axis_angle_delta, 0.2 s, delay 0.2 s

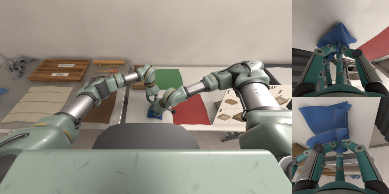R 383 -54 877, 14 32 -94, -66 74 16, 4, tips 0 -14 148, 10 4 147, -6 0 148. L 454 -67 877, -27 -22 -94, 85 -52 -12, 4, tips 0 3 146, 10 -10 147, -10 -9 147. Base. Head 0 57. Camera 97 -2 1494, 54 0 -84, 0 -100 0

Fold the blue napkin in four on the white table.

right position: -0.6 -3.0 -2.8; rotation: 1.00 0.02 -0.02 3.4; gripper: 0.4; thumb: 0.0 1.6 -0.8; index: -1.9 -0.9 -1.2; middle: 2.1 -0.9 -1.4
left position: -0.4 -3.0 -2.7; rotation: 1.00 -0.09 -0.03 1.6; gripper: 0.0; thumb: 0.0 -1.3 -0.7; index: -1.7 1.5 -1.1; middle: 1.5 1.2 -1.0
base: 0.0 0.0 0.0
